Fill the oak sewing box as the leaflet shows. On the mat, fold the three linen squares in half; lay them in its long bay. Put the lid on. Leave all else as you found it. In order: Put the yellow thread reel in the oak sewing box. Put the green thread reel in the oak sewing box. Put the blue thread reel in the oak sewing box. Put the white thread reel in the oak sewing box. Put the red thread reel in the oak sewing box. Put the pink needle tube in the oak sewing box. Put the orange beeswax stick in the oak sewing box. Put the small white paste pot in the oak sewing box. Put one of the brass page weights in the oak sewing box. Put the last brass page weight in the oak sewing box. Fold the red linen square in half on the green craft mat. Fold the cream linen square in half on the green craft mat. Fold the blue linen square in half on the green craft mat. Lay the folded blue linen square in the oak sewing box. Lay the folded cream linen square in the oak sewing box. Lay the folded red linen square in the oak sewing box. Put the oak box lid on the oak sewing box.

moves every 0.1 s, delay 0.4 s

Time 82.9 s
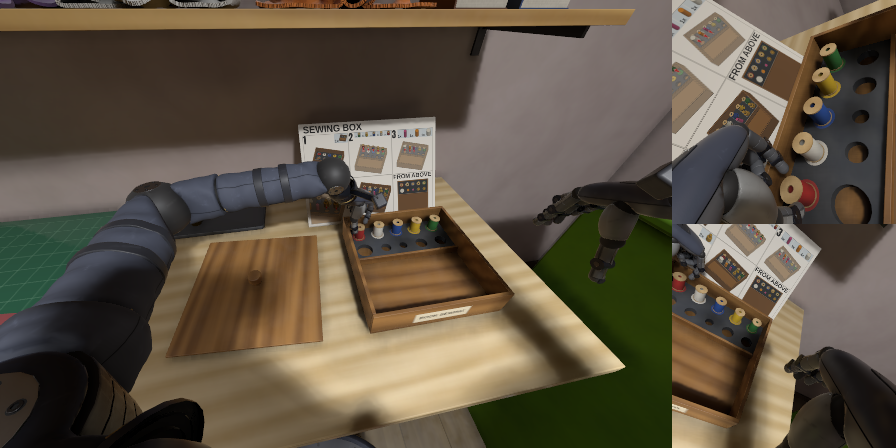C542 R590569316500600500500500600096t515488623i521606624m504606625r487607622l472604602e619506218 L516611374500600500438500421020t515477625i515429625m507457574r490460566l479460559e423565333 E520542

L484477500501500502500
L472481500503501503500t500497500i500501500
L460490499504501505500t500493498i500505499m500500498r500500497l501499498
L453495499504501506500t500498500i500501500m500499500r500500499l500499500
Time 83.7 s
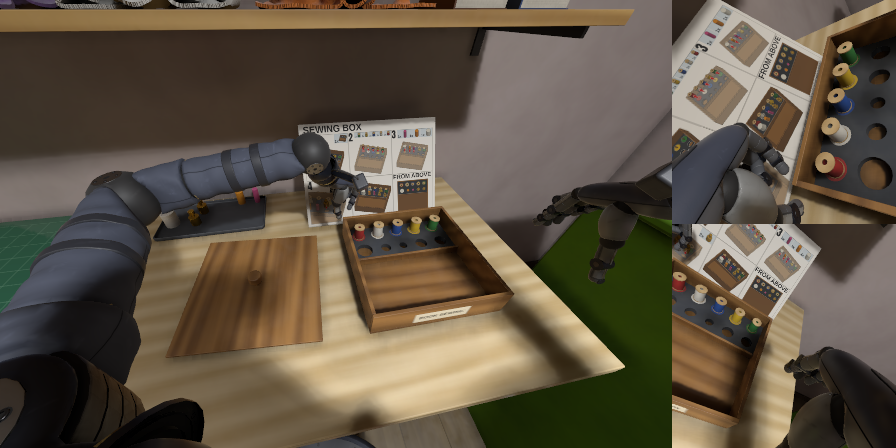C542 R590569316500600500500500600096t515488623i521606624m504606625r487607622l472604602e619506218 L502598374494600505437500422014t515473624i515431625m507457573r490460565l479461559e414559330 E520542

L451497503504502506500
L455499512504502506500
L460500524504501505500
L465502533504500505500
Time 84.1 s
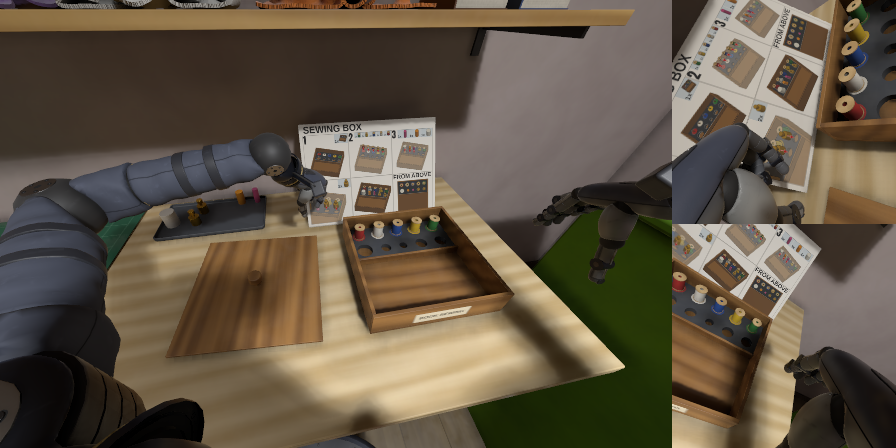C542 R590569316500600499500501600096t515488623i521606624m504606625r487607622l472604602e619506218 L481596374486598513436501423019t515476624i516430625m507456574r490460566l479461560e399556321 E520542

L468503537503500505500
L469503539503501504500
L469502539504501504500
L468502538504501504500e503497504
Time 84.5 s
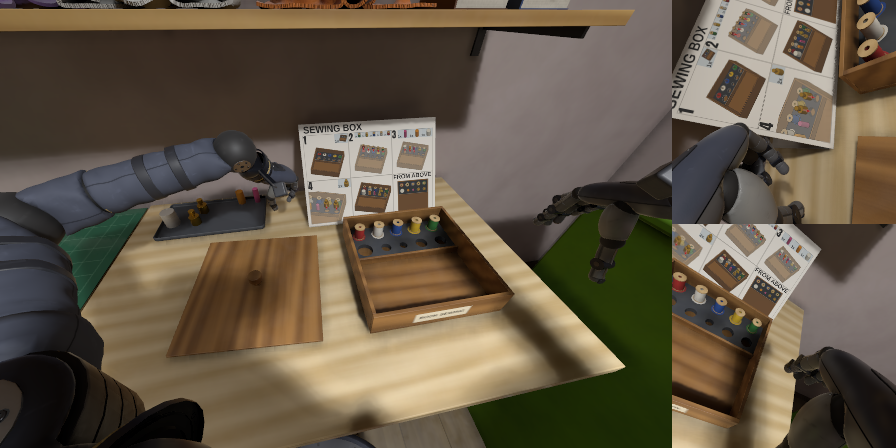C542 R590569316500600500500500600096t515488623i521606624m504606625r487607622l472604602e619506218 L462596382479596519435501424019t515477624i516430625m507456574r490460566l479461560e388556313 E520542

L469502538504501504500
L470502537504501504500
L472503535504500504500
L475507532503500503500
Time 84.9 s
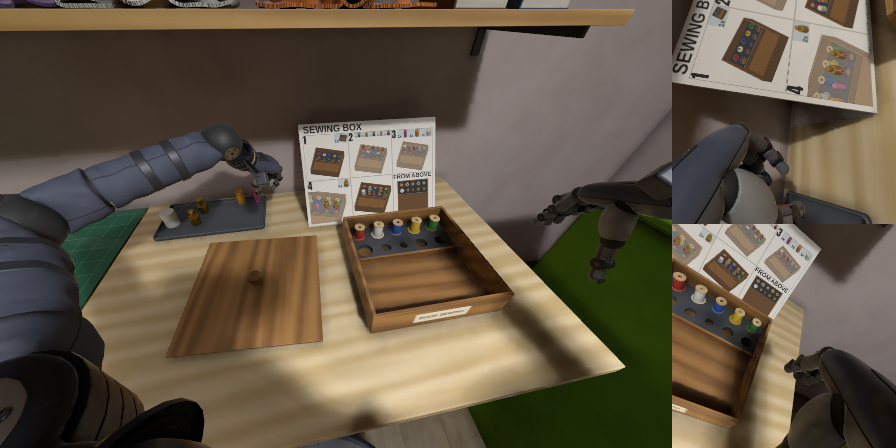C542 R590569316500600500500500600096t515488623i521606624m504606625r487607622l472604602e619506218 L446597401472593524434500425019t515477624i516430625m507456574r490460566l479461560e389557313 E520542

L482514526502501503500
L489520519502500502500
L495523512
L499521506
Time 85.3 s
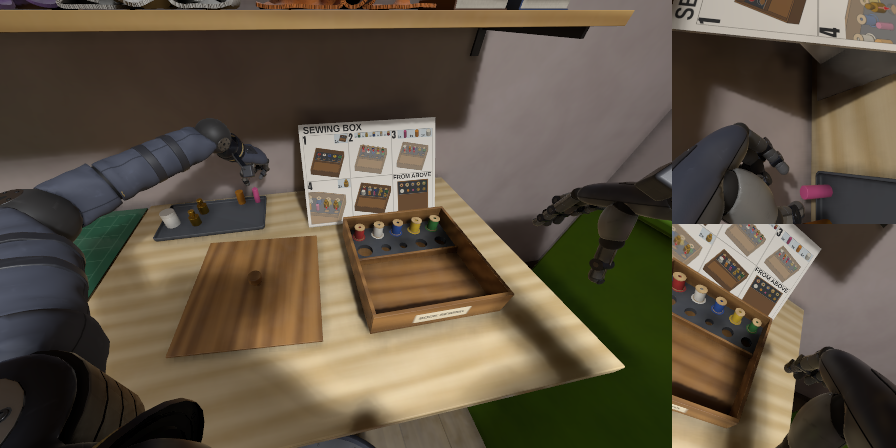C542 R590569315500600500500500600096t515488623i521606624m504606625r487607622l472604602e619506218 L435598414468590528433500426019t515477624i515430625m507456574r490460566l479461560e392557316 E520542

L500517503
L500513501
L500511500
L500509500
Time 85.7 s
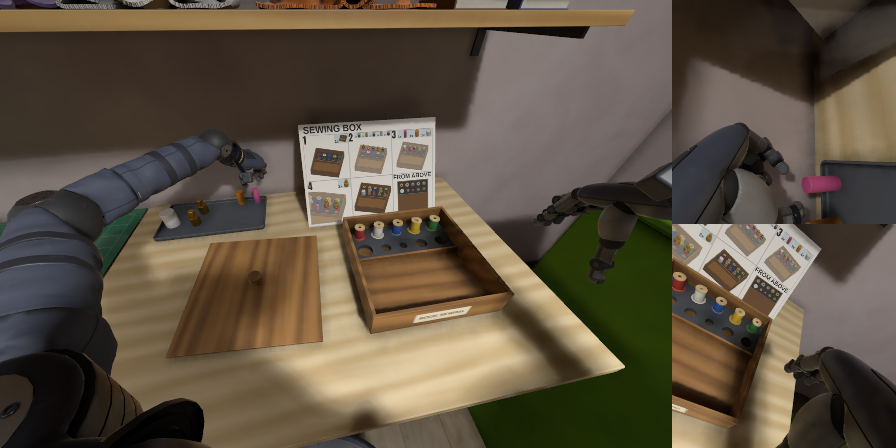C542 R590569315500600500500500600096t515488623i521606624m504606625r487607622l472604602e619506218 L431607422466589530433500426019t515477624i515430625m507456574r490460566l479461560e396560319 E520542

L500508500
L500506499
L500503499
hold
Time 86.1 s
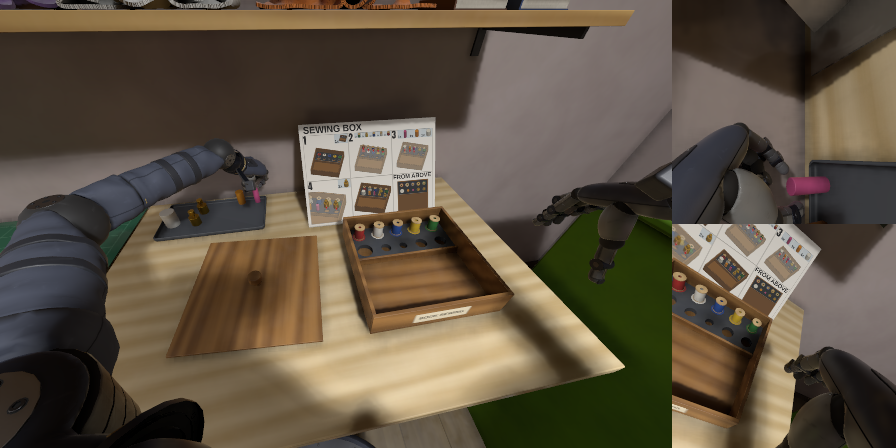C542 R590569316500600500500500600096t515488623i521606624m504606625r487607622l472604602e619506218 L431612423466589530433500426019t515477624i515430625m507456574r490460566l479461560e397562319 E520542

hold
hold
hold
L501500501
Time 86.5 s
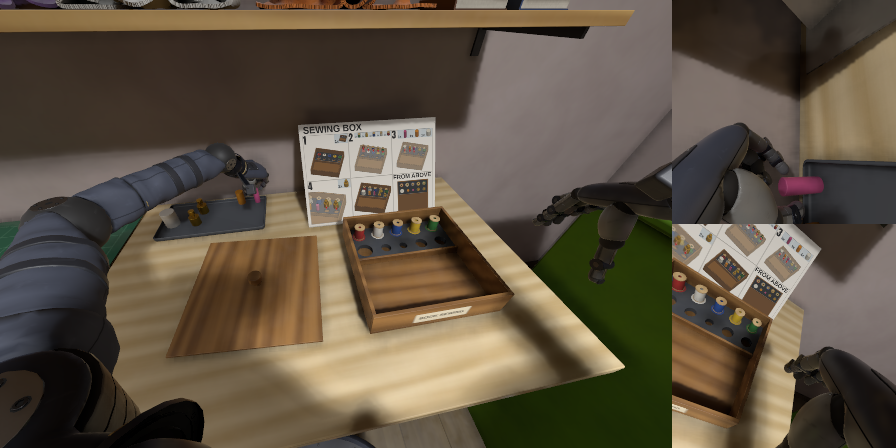C542 R590569316500600500500500600096t515488623i521606624m504606625r487607622l472604602e619506218 L431615422466589530433500426019t515477624i515430625m507456574r490460566l479461560e397563319 E520542

Lt500496500i500503500
L501500501t500495500
Li500504500
Lt500496500i500504500
Lt500496500
Li500504500
Lt500497500i500504500
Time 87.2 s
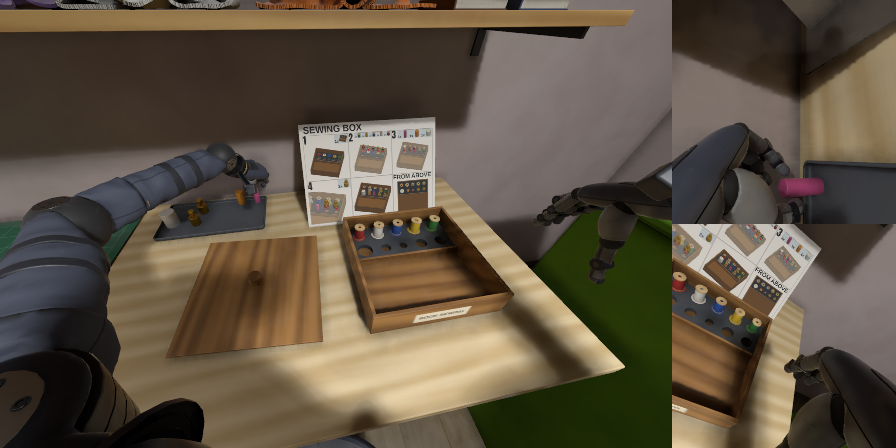C542 R590569316500600500500500600096t515488623i521606624m504606625r487607622l472604602e619506218 L431615423466589530433500426014t515473624i516432625m507456574r490460566l479461560e397563320 E520542

Lt500496500i500504500
Lt500499500i500501500
Lt500495499i500504499m500500499r500500499l500500499
Lt501491497i501509497m500500497r500500497l500500497
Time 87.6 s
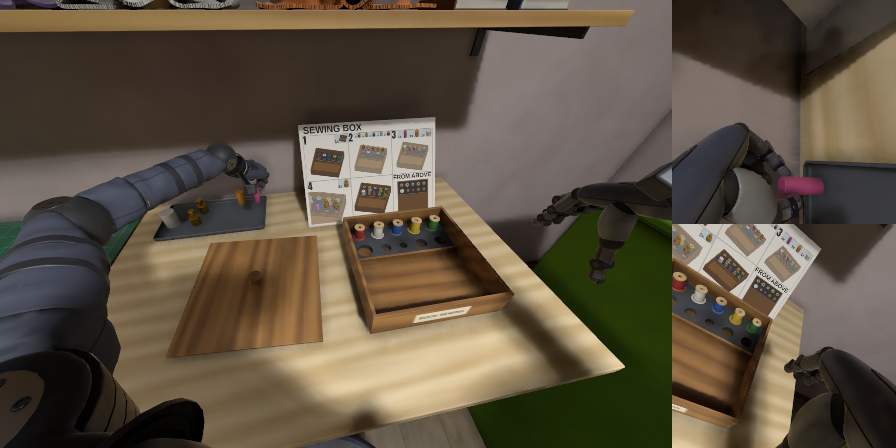C542 R590569316500600500500500600096t515488623i521606624m504606625r487607622l472604602e619506218 L431615423466589530433500426008t515469624i516437625m507456574r490460566l479461560e397563320 E520542

Lt501489496i502511496l501500497
Lt501490497m500500497r500500497
Lt501489497i502511497m500500497r500500497l501499498
Lm500500497l501500498
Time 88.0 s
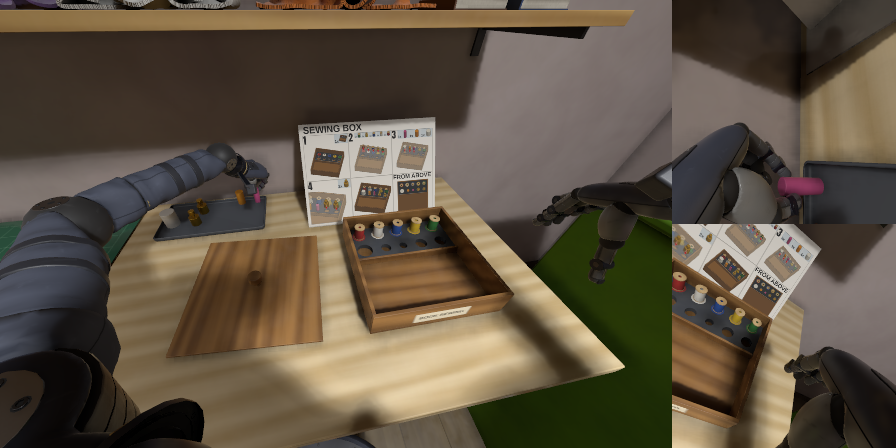C542 R590569316500600500500500600096t515488623i521606624m504606625r487607622l472604602e619506218 L431615423466589530433500426006t515468624i515438625m507456573r490460565l478461558e397563320 E520542

Li501510497m500500497r500500497l500500498
Lm500500497r500500497l500500498
L500499500
L500494500m500500497r500499497l500499498
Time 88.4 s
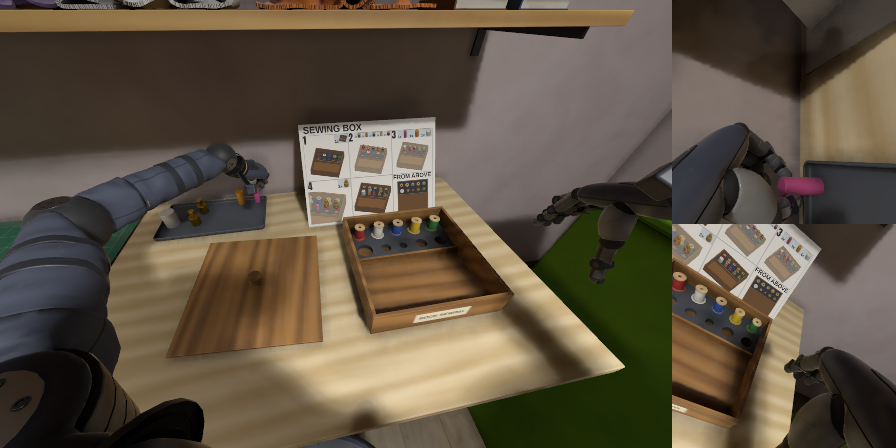C542 R590569316500600500500500600096t515488623i521606624m504606625r487607622l472604602e619506218 L431615423466589530433500426005t515467624i516439625m507456570r490460562l479460556e397563320 E520542

L501489500
L501483499m500500497l500499498
L500478497
L501470495m500499498r500499499l500499499e495486497
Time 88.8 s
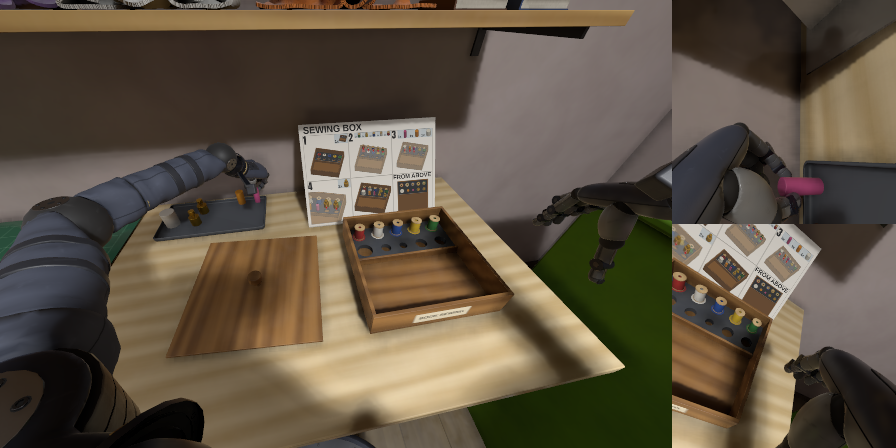C542 R590569316500600500500500600096t515488623i521606624m504606625r487607622l472604602e619506218 L431615423466589530433500426005t515468624i516439625m507456566r490460559l479460553e397563320 E520542

L503465492
L509466483
L516472473r499498499
L523483466
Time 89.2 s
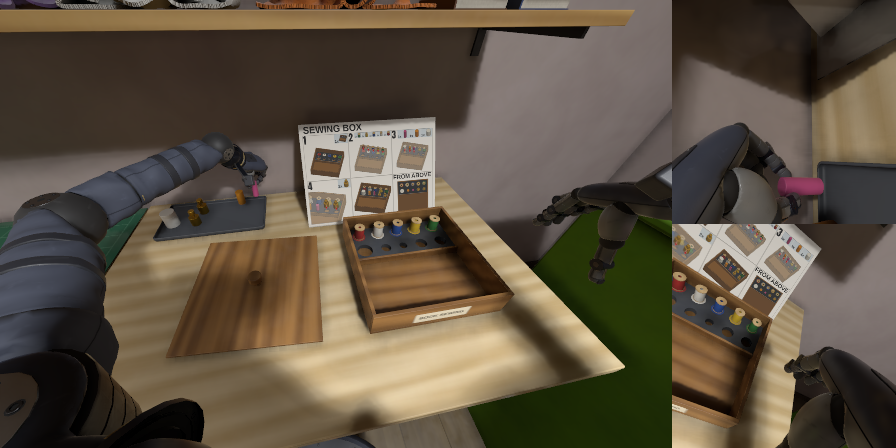C542 R590569315500600499500501600096t515488623i521606624m504606625r487607622l472604602e619506218 L431605422466589530433500426006t515468624i516439625m507455563r490459557l478459551e396559319 E520542

L527493463
L530499462
L530500462
L530499461
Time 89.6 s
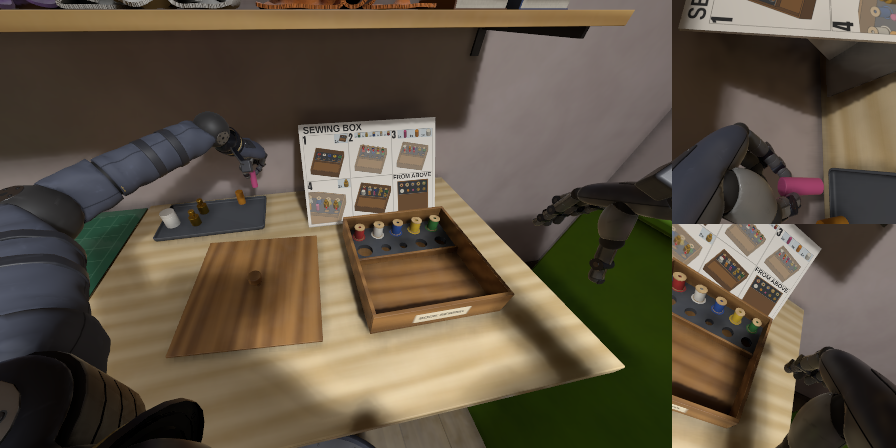C542 R590569316500600499500501600096t515488623i521606624m504606625r487607622l472604602e619506218 L438593411466589531433500426006t515468624i516439625m507455562r490457556l478458551e391556315 E520542

L530498461
L530498461
L530499462e503497504
L530499463e506496506
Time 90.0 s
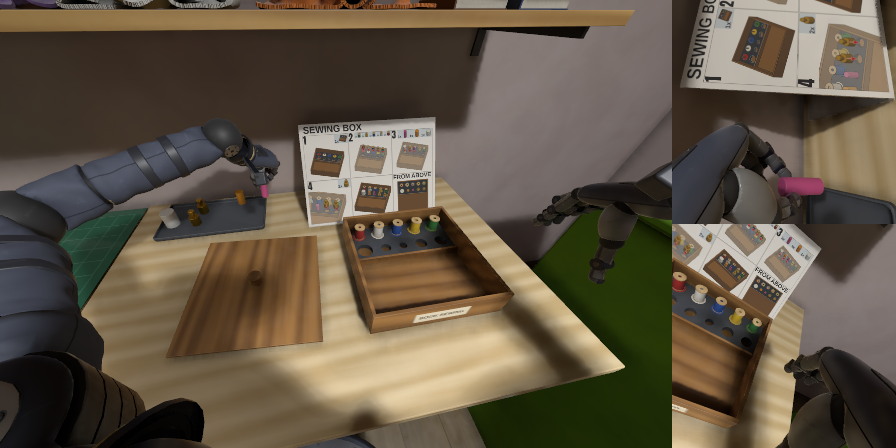C542 R590569316500600499500501600096t515488623i521606624m504606625r487607622l472604602e619506218 L449592397466589531433500426006t515468624i516439625m507455562r490457556l478458551e389556313 E520542

L532498465e511496510
L538499472499501500500
L543500482
L547501490
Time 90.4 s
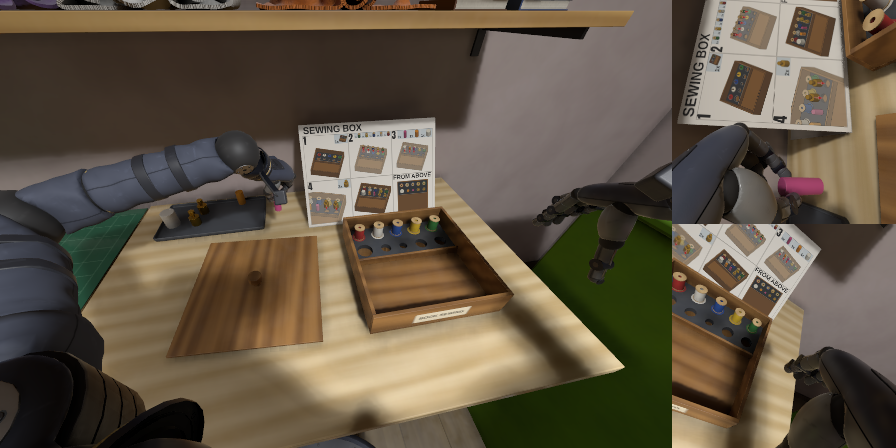C542 R590570316500600500500500600096t515488623i521606624m504606625r487607622l472604602e619506218 L463592378466589531433501426006t515468624i516439625m507455562r490457556l478458551e389555314 E520542

L548501495
L549500497e546498526
L549501496e547497523
L549501496e547497519
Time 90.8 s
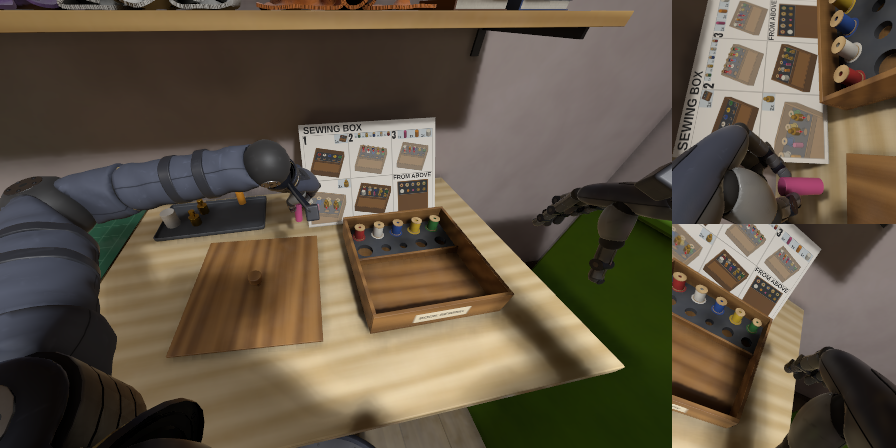C542 R590569316500600500500500600096t515488623i521606624m504606625r487607622l472604602e619506218 L478591370467589531433500426006t515468624i516439625m507455562r490457556l478458551e397555320 E520542

L548501496e548499516
Re500503499 L548500497e548498513
L548500497
L548501496
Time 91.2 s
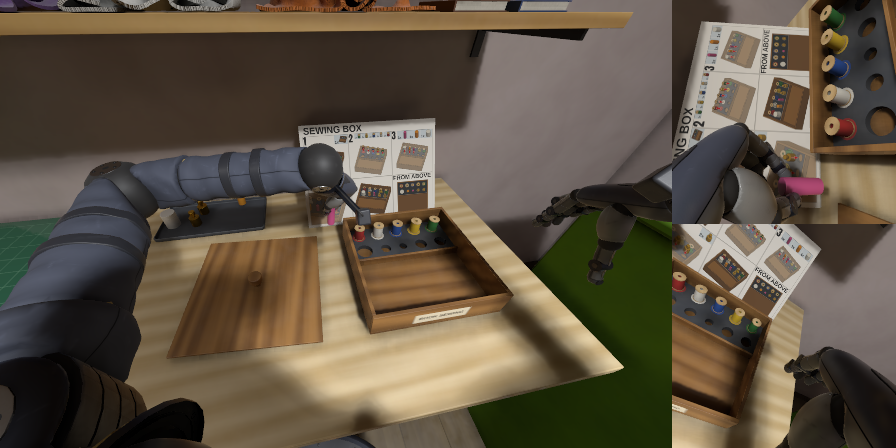C542 R590570316500600500500500600096t515488623i521606624m504606625r487607622l472604602e619506218 L499593368466589530433500426006t515468624i516439625m507455562r490457556l478458551e416555331 E520542

L549500496
L548501496
L547502496e547497497
L540509497
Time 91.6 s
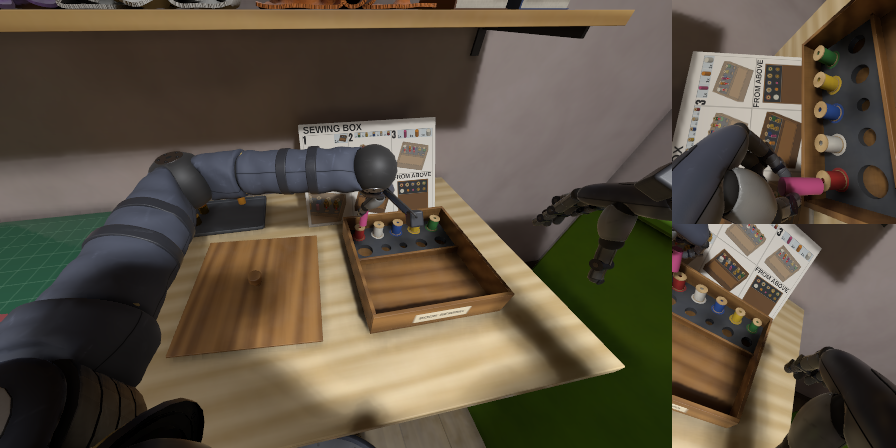C542 R590569316500600500500500600096t515488623i521606624m504606625r487607622l472604602e619506218 L523592366466589530433499426006t515468624i516439625m507455562r490457556l478458551e442554337 E520542

L531517498
L517524499
L505527499
L499524500
